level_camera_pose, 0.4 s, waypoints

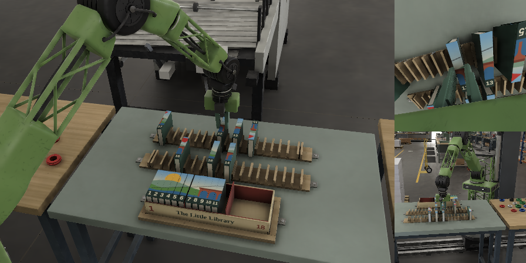R 42 856 1130, 0 100 0, 97 0 -26, 18. Base. Camera 933, -3 61 79, 100 6 0
R511714533500600500597500474018 B500500500

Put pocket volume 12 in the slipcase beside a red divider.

R511692531500600500597500474009
